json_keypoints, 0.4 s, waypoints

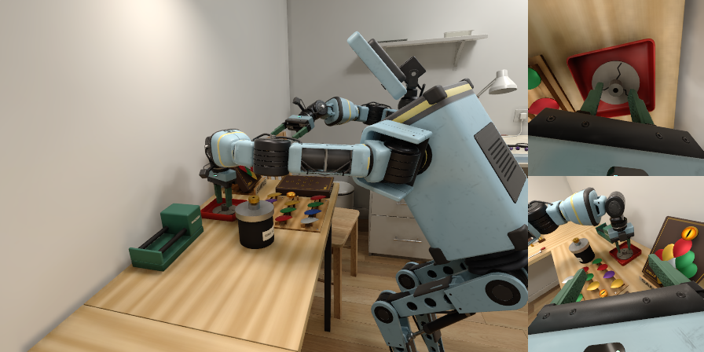R 559 150 236, 9 93 -35, 99 -10 0, 110. L 614 434 43, 0 0 -100, 100 -2 0, 45. Base. Camera -220 1064 479, 67 -67 -32, -72 -69 -6
{"right": {"points": [548.0, 38.2, 277.8, 494.6, 156.5, 235.7, 623.9, 143.5, 235.6]}, "left": {"points": [613.8, 434.0, 162.6, 646.1, 433.5, 42.6, 581.2, 434.5, 42.6]}, "base": [0.0, 0.0, 0.000]}

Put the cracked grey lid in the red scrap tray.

{"right": {"points": [547.6, 37.9, 278.0, 494.2, 156.2, 236.0, 623.6, 143.2, 236.0]}, "left": {"points": [612.8, 432.8, 245.1, 645.1, 432.4, 125.1, 580.2, 433.4, 125.2]}, "base": [-0.1, 0.0, 0.000]}
